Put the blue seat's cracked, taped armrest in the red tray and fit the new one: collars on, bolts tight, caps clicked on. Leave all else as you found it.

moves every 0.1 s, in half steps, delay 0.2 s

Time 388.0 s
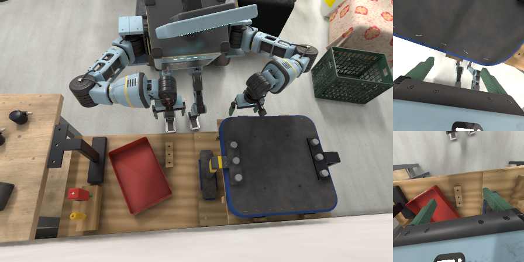C567 R485726361500600500599500516110e409682364 L570721366501600501401501483110e631678412

hold
R500496500 L500496500
R500486500e503506497 L500486500e498510493
R500470500e505502498 L499470502e499508491
R500460500498500499500e504488500 L500460500e497494492
R500450500e506478502 L500450500498500499500e493482495
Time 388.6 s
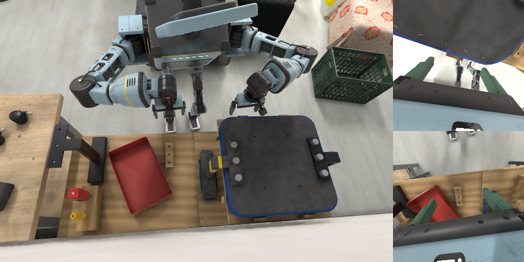C567 R485723362500600500599500516110e409683364 L570718366501600501401501483110e631679411

R500442500e510472502 L500442500e493476495
R500446500e507466503 L500446500e492472499
R500460500e505470504 L500460500e494474500
R500464500e502472505 L500464500e495474502
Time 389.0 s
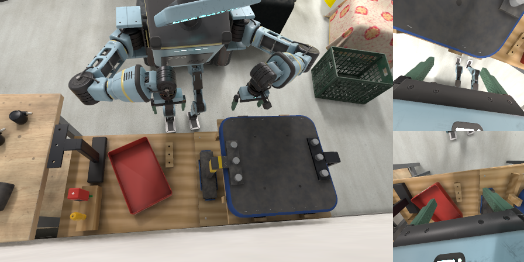C567 R485711361500600499599500516110e411678364 L570706366501600499401501483110e629675410

R500456500498500499500e503466508 L500456500e495468502
R500454500e503462510 L499454502498500499500e494466504
R499458502e503462510 L499458502e493466506
R500460500e502464511 L500460500e493466506
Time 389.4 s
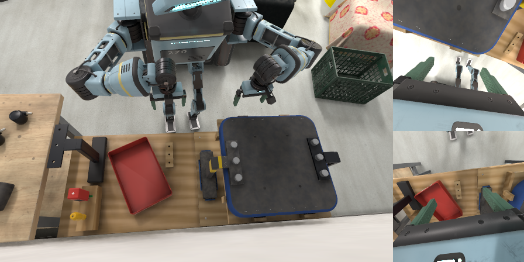C567 R485702361501600498599500516110e411671365 L570697366501600499401501483110e628669410

R500462500e504464512 L500460500e493466508
R500458500e503462514 L500458500e490466509
R500460500e504466517 L500462500e490468509
R500468500e504472517 L500470500502500501500e487474510
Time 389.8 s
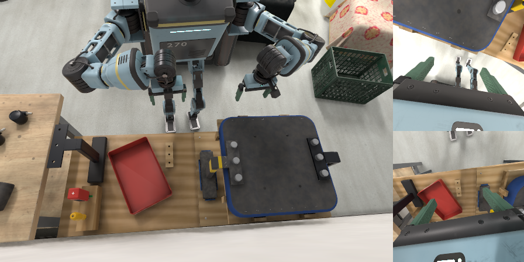C567 R485693362500600498599500516110e412663368 L570688367501600499401501483110e626661411

R500482500502500501500e503478520 L501482498e487480512
R501496498e505494515 L501496498502500501500e488496508
R501504498502500501500e504508506 L501504498502500501500e493508502
hold
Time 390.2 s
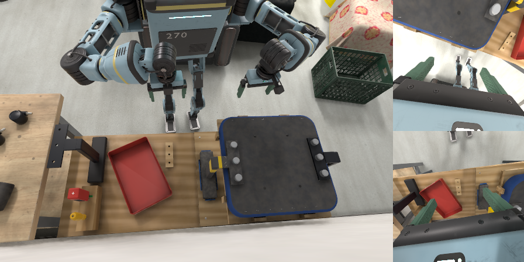C567 R485687361500600499599500516110e412657371 L570682366501600500401501483110e624656414

R500496500
hold
hold
B503501500
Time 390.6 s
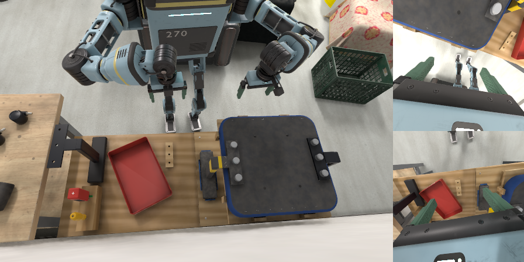C567 R485688361500600499599500516110e413658372 L570683366500600501401500483110e623657414

L500500500 B510505500
B521510500
B532515500
B542519500
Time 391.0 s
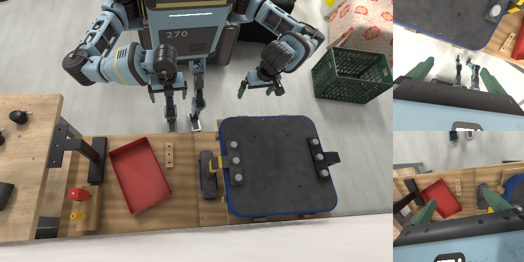C567 R486688360500600499599500516110e414658371 L571683365501600500401501483110e624657412

B549523499
B555526499
B558527499
B559527500
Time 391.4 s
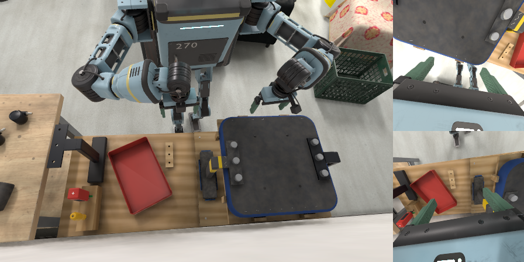C567 R498688342500600499599500516110e424658355 L583683347501600500401501483110e635657397

B557527500
B553525500
B548522499
B540518499
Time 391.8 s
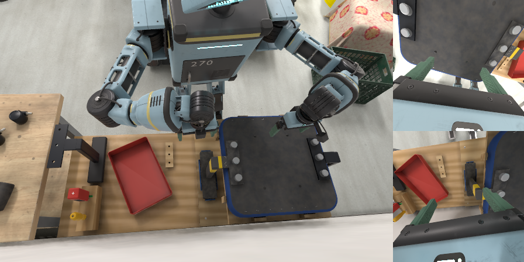C567 R514688318500600499599500516110e440658332 L599683323500600501401500484110e650657374

B531514500
B520510500
B509504500
hold
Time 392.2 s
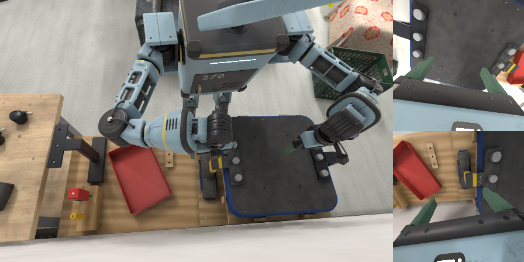C567 R524688303500600500599500516110e451658316 L609684308500600501401500484110e662657357

hold
hold
hold
hold
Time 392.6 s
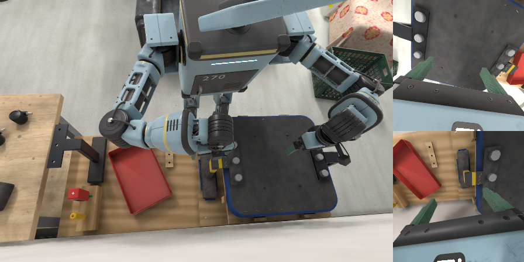C567 R524688303500600499599500516110e453658314 L609683308500600500401501484110e663657355

hold
hold
R457510494500486500462e452482518
R416522484500474500500e410470538
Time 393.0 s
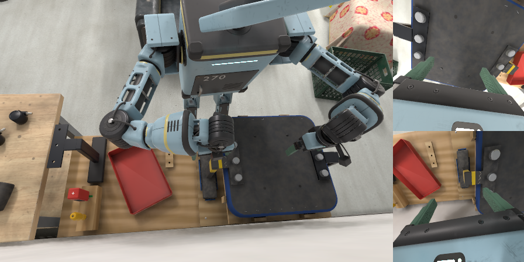C567 R525688303500600499599500516110e453658314 L609683308500600500401500484110e663657355

R394526480500468500500e401486550
R395524483500468500500e411506551
R398524482500468500500e419514554
R400526482500468500500e427514555
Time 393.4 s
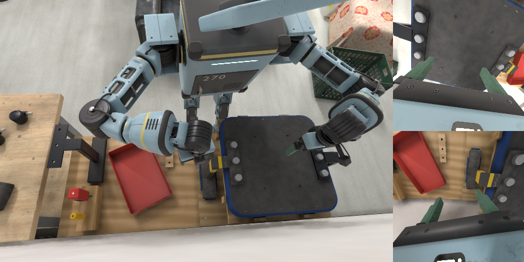C567 R507692300500600499594500534072e438655321 L609683308500600500401500484110e663657355

R400524482500468500500e433510557
R400526482500468500500e441508559
R398526482499468502500
R398524482499468502500 L495502502500504500460
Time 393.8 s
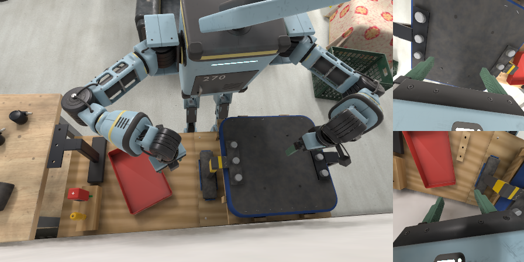C567 R485698296501600500583500555072e421657333 L609683308500600500401500484110e663657355

R400526482500468500500 L468514511500530500460e494486493
R398524480500468500500 L436520520500556500460e488466487
R398526482500468500500 L420524525500568500460e479460481
R398526482499468502500 L419526526500570500471e469478475
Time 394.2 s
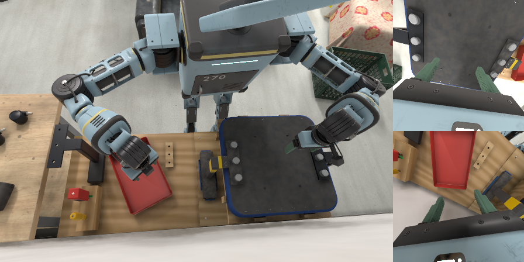C567 R463703292500600500568500574072e411659345 L605685309500600500400500499080e662656354

R400524482499468502500 L422526525500570500500e461500468
R400526482500468500500 L422528525500572500500e458512464
R400526481500468500500 L421528527500570500500
R398522480497468501500 L421524527499570502500
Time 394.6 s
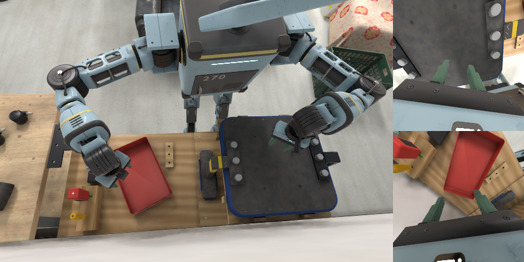C567 R441709288500600500548500588072e405659355 L587691315501600500413501550044e656651349

R400524482497468501500 L421526527499570502500
R400526482500468500500 L422528525500570500500
R400526481500468500500 L422532525500568500500
R400526481499468502500 L424538524500566500500
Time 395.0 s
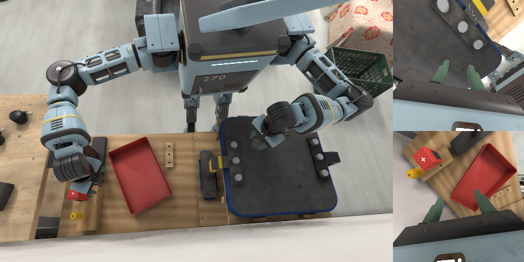C567 R419714284500600500526500597072e403659359 L570696321500600500451500587044e645654341

R398524482499468502500 L441552520500552500500
R406522483499470502500e511502476 L463562513500534500500e471528491
R444514489499482502500 L483542506499518502500
L496514500
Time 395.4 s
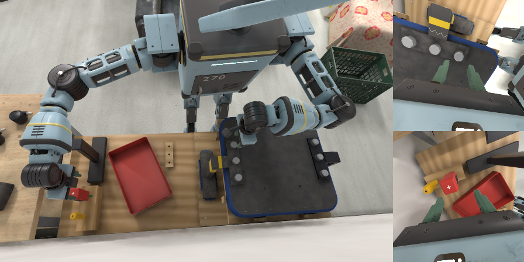C567 R397720280501600501503499600072e404661357 L556706325501600500492500600044e632660335

R503500499
hold
R500500500500498500500 L500504500
L504518495500496500500
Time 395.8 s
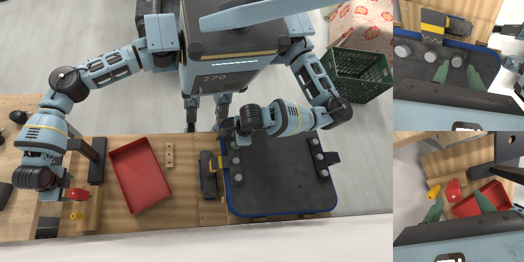C567 R392721279500600500497500600072e405661355 L555710326500600500497500600044e631662335

R501500498 L507532492
L506542496501496498500
L503540499
L500524500500500500500
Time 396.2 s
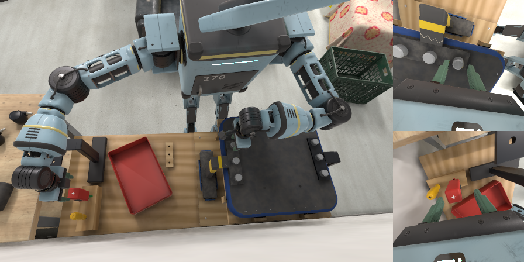C567 R392721279500600500496500600072e405661355 L555715325500600500495500600044e632664335

L500508500
hold
L500500500500500500460
L500500500500500500460
L500500500500500500460
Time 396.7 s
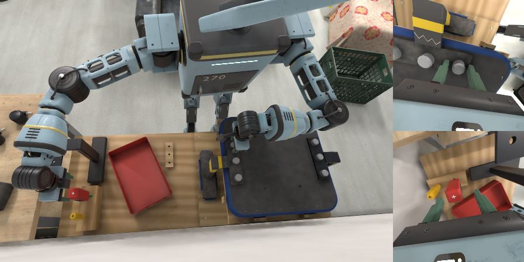C567 R392721279500600500496500600072e405661355 L556719325500600500495500600044e632667336

L500500500500500500472
L500496500
L500482500
L500464500
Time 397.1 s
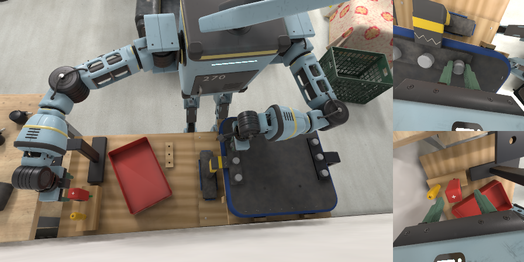C567 R392721279500600500496500600072e405661355 L556719325500600500495500600027e632667336

L500456500
L504460501
L532472502
L561488502
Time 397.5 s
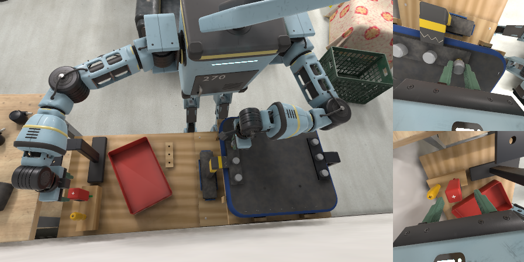C567 R392721279500600500496500600072e405661355 L556713325500600500495500600027e632664335

L587500504
L598510506e590500550
L592520506e583504552
L576526504e565508547
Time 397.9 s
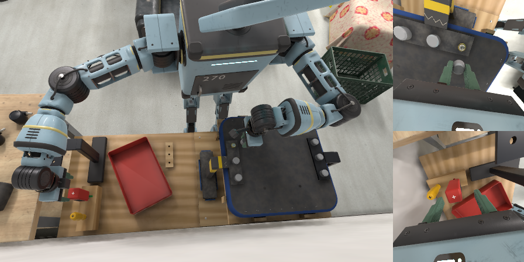C567 R392721279500600500496500600072e405661355 L567709325500600500495500600027e643663340

L544532502
L515532499
L500538500
L498534499500500500517
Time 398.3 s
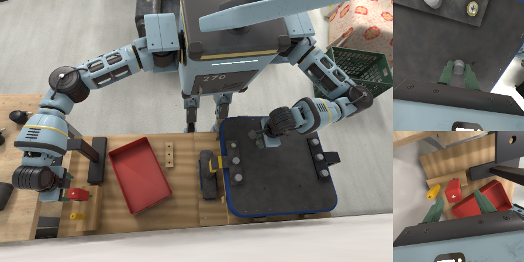C567 R392721279500600500496500600072e405661355 L583714326500600500495500600027e656664350

L500520500
hold
hold
hold
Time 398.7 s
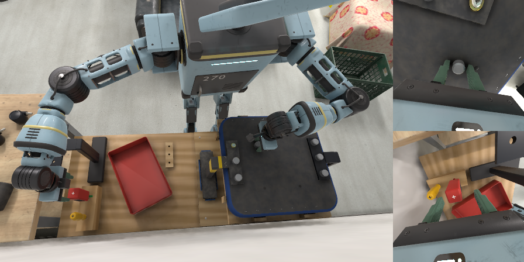C567 R392721279500600500496500600072e405661355 L583721326500600500495500600044e656668350

hold
L500480500
L500462500
L500454500
L496458499
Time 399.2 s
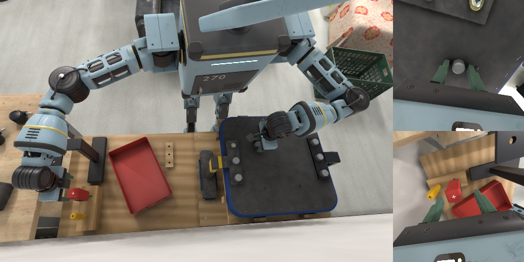C567 R392721279500600500496500600072e405661355 L583720326500600500495500600044e656667350

L478468485
L458480471
L441488458
L432492450
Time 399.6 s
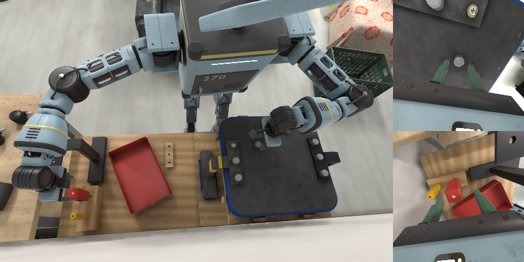C567 R392721279500600500496500600072e405661355 L581711325500600500495500600044e655663348

L426498448
L427506450e426494465
L438512456
L450514463
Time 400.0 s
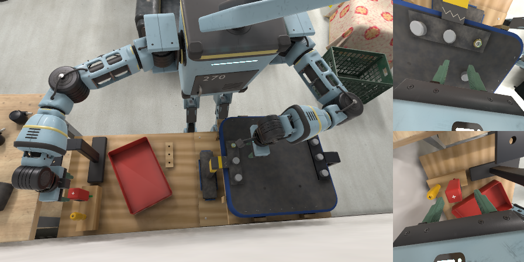C567 R392721279500600500496500600072e405661355 L567709315500600500495500600044e640662339

L472524478
L492532493
L502536501
L502532501
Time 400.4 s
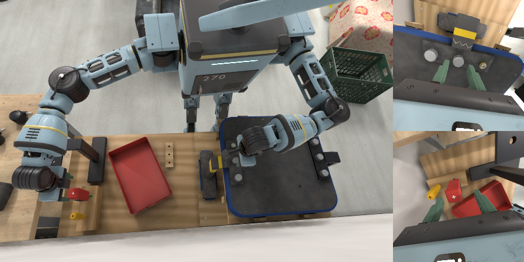C567 R392721279500600500496500600072e405661355 L556712307501600501495499600044e628662334

L500520500
hold
hold
L500500500500500500460
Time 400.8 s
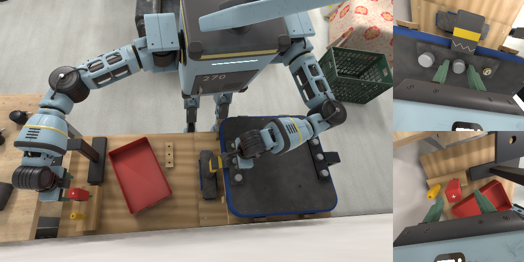C567 R392721279500600500496500600072e405661355 L557719307500600500495500600044e629666335

L500500500500500500460
L500500500500500500465
hold
L500498500
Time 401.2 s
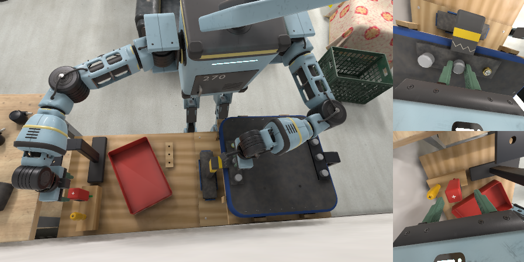C567 R392721279500600500496500600072e405661355 L556719307500600500495500600027e629666335

L500482500
L500464500
L500456500
L504460500
L530472501
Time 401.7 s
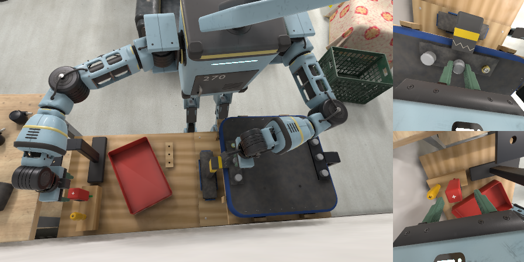C567 R392721279500600500496500600072e405661355 L557715307500600500495500600027e629664335

L561486502e556488517
L588500504e578496530
L598510506e583504541
L592518506e574510542
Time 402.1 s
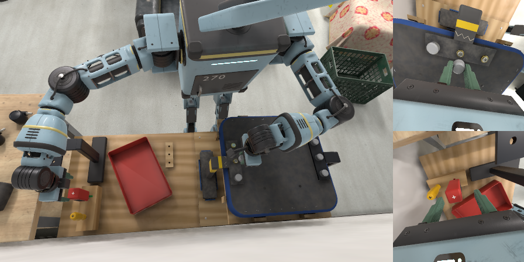C567 R392721279500600500496500600072e405661355 L563709307500600500495500600027e634661336

L575526506e558512538
L542534503
L513532499
L501538498
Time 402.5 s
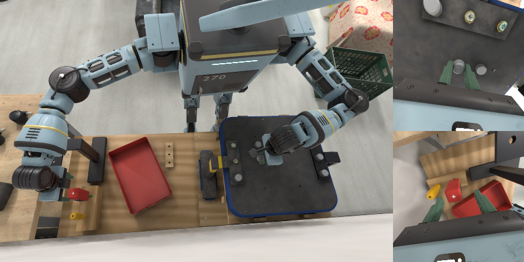C567 R392721279500600500496500600072e405661355 L582713309500600500495500600027e650663345

L500534500500500500517
L500520500
hold
hold
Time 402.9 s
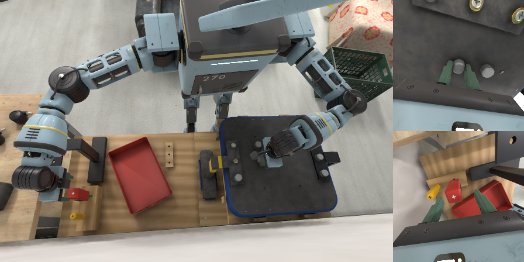C567 R392721279500600500496500600072e405661355 L584720309500600500495500600035e651667346

hold
hold
R508524486 L500482500
R514550475499498502500 L500462500
R512560481 L498454499
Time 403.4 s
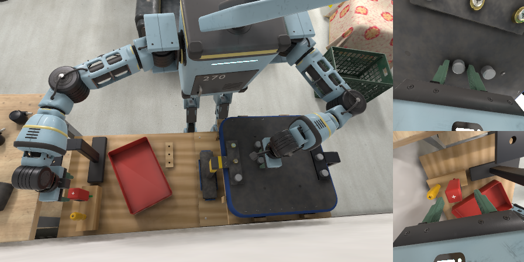C567 R392721279500600500496500600072e405661355 L584721309500600500495500600044e651667346

R503558493 L496458499
R500558500 L477466487
R499558502 L458480471
R500558500 L441490458
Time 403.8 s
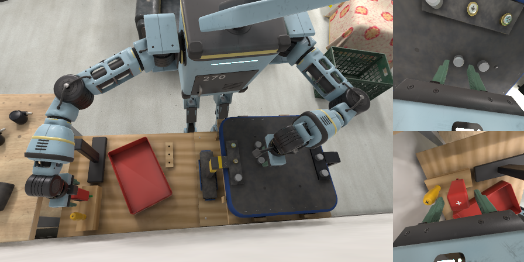C567 R394734276499600500495500600072e408665350 L583711308500600500495500600044e651663346

R501554498498500499460 L432494450e427488461
R500532500498500499460 L428498448e422488463
R500510500500498500460 L429504451
R500500500500500500460 L438510456
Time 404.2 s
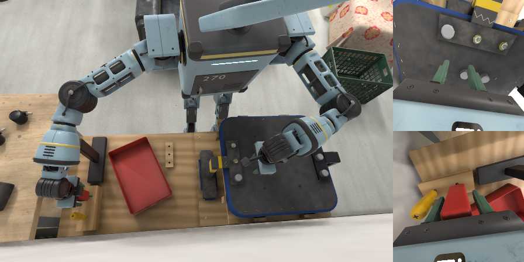C567 R394746276499600500495500600058e410669349 L570709299500600501495499600044e639661338

R500500500500500500490 L450516463
R500500500500500500490 L472524478
R500494500500500500490 L492532493
R500468500 L501536498
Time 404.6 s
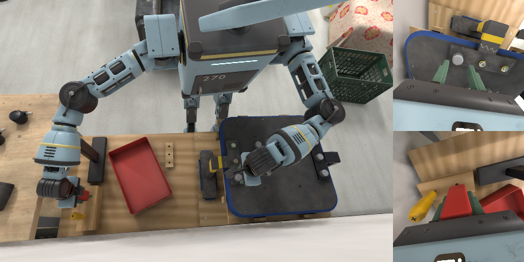C567 R394746276499600500495500600042e410670348 L558712290500600501495499600044e623661333

R500438500 L502532501498500499460
R500422500 L502518501498500499460
R502420501 L499506502499500502465
R514420503500498500500
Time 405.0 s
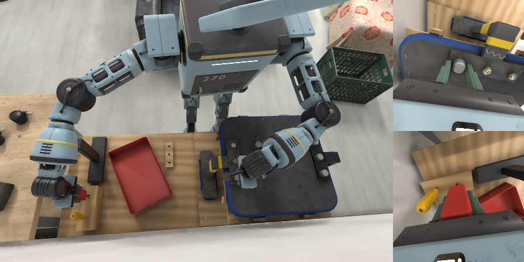C567 R394738276499600500495500600042e409668349 L557719290501600500495500600029e621665332

R533424509
R560438517500494500500
R580450525500492500500 L501500498
R592460527501492498500 L501486498
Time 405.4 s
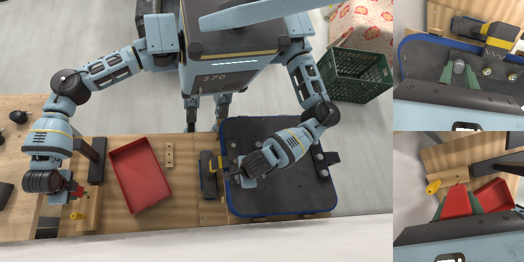C567 R399722277499600499494501600042e406662353 L557719290500600500495500600027e622665333

R596464529501492498500e492484514 L500468500
R598466530501492498500 L500454500
R598466530501492498500 L506458502
R598468530503490499500 L531474503
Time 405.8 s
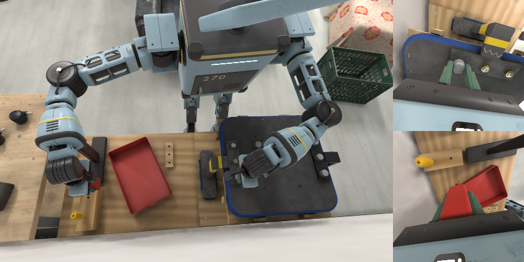C567 R419713283499600499487501599042e403659359 L557714290500600500495500600027e622663333

R598466530503490499500 L561486502e553488512
R601466528501492498500 L588500504
R601466528501492498500 L601510505
R598466530500490500500e517492468 L592520506
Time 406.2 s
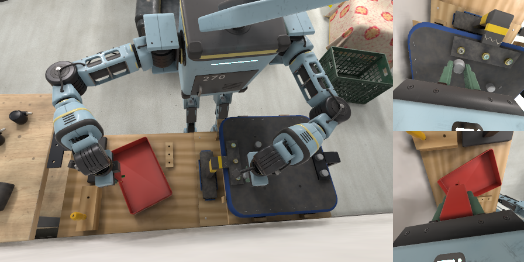C567 R439706290499600500481500598042e403658358 L566709290500600500495500600027e628660334

R596466529500490500500 L576526504
R596466529501492498500 L542530501
R596468529503492499500 L514536501
R596468529503490499500 L500536500
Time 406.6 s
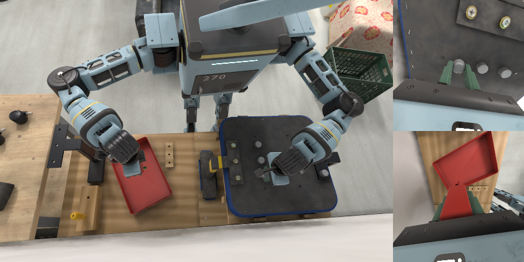C567 R461699296499600499474501597042e407657352 L584714291500600500495500600027e643662340

R596466529501490498500e541488445 L500534500500500500517
R596466529500492500500e548484442 L500520500
R596466529500492500500e556484440
R596466529500492500500e563484438 L500500500
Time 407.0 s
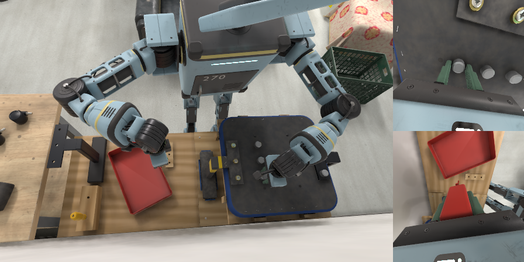C567 R481692302500600500468500595042e415656340 L585721291500600500495500600041e644666341

R594466528501492498500e567470444
R596466529501490498500e569460450
R596466529500490500500e576458452 L500490500
R596470529500492500500e584464455 L499462502
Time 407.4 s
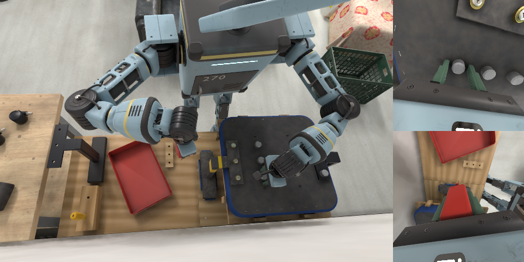C567 R502685308500600500462500593042e428651327 L585721291500600500495500600044e644667341

R596472529501492498500e584452466 L504432506
R598474530501492498500e588450472 L527442530
R598480530500490500500e594464472 L552474559
R602486531500490500500e597478476 L567488571e577492551
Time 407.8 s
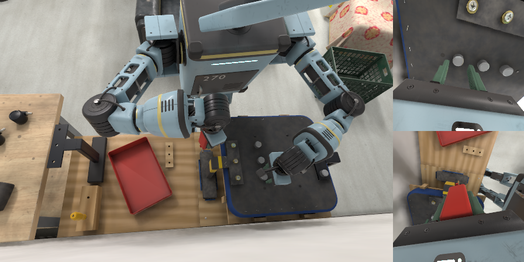C567 R523679315500600500456500590042e446642318 L586711292500600500495500600044e645662341

R602490531500492500500e602484482 L568488574
R600494530499492497500e601486490 L564486572
R592500529499492497500e592490495 L559490568
R557500518500494500500e558494499 L536494544
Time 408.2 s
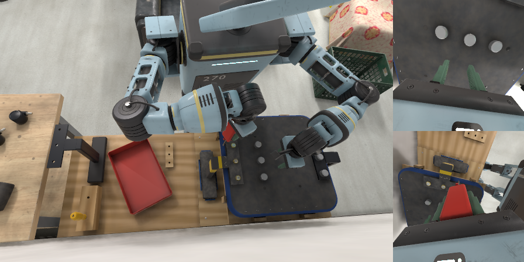C567 R545676321499600500450500587042e467636313 L600708308500600499495501600044e660660352

Re519498501 L513496516
hold
hold
hold
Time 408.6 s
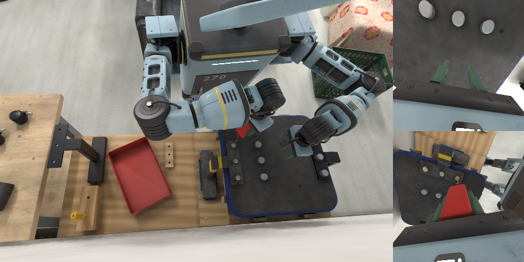C567 R556677325500600500447500585042e481634312 L606707315500600500495500600044e668659361

hold
R501496503
L500500500
R500498500
